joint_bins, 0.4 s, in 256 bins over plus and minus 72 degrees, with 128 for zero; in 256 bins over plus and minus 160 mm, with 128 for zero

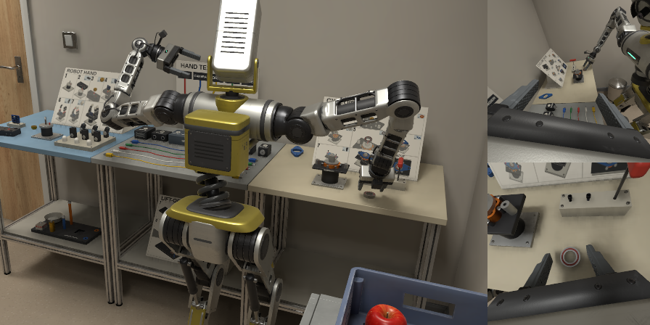R joints 12 115 -62 124 -72 -4 -19, 337 -423 38, 63 19 -75, 28 -96 0, 66. L joints 33 67 18 104 -41 91 -59, 340 291 404, 19 -94 -28, -90 -6 -43, 110. Torso joints 360. Base. Camera -1311 -551 704, 88 33 -35, 36 -93 3

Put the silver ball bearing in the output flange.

113 126 137 125 137 122 120 152 128 128 128 128 128 128 128 255 128 128 128 128
